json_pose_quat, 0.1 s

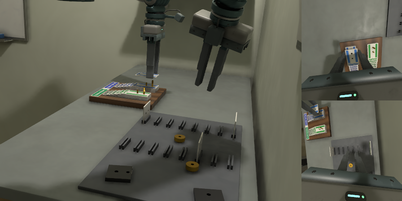R 697 -407 142, 3 34 -94, 64 -73 -24, 22. L 686 -54 83, 0 -1 -100, -56 -83 1, 50. Base. Camera 292 -1109 338, 33 89 -30, 94 -33 6
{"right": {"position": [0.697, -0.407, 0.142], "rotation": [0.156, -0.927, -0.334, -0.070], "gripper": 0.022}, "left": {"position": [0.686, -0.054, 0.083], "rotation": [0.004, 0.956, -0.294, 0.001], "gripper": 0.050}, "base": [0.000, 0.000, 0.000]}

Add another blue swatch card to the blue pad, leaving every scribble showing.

{"right": {"position": [0.739, -0.438, 0.124], "rotation": [0.036, -0.910, -0.412, -0.039]}, "left": {"position": [0.687, -0.051, 0.075], "rotation": [-0.001, 0.955, -0.297, 0.000], "gripper": 0.044}}
